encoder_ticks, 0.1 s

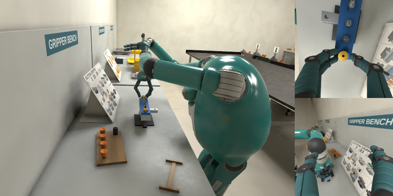R joints 53 59 9 79 -54 85 -140, 523 -285 378, 24 96 -13, 97 -24 3, 126, tips 0 -75 146, 12 74 147, -12 74 147. L joints 108 6 -72 62 -89 100 99, 430 -130 126, -2 15 -99, 93 36 3, 28, tips 0 23 146, 12 -22 147, -12 -22 147. Torso joints 469. Base. Camera 222 1000 536, 15 -93 -35, -98 -18 5
2655,2715,2155,2944,1436,3017,456,126,0,-75,146,12,74,147,-12,74,147,3277,2121,1229,2758,1038,3186,3176,28,0,23,146,12,-22,147,-12,-22,147,469,0,0,2048

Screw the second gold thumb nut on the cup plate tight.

2655,2715,2154,2944,1436,3017,456,126,0,-75,146,12,74,147,-12,74,147,3278,2119,1223,2754,1043,3183,3484,29,0,24,146,12,-22,147,-12,-23,147,470,0,0,2048
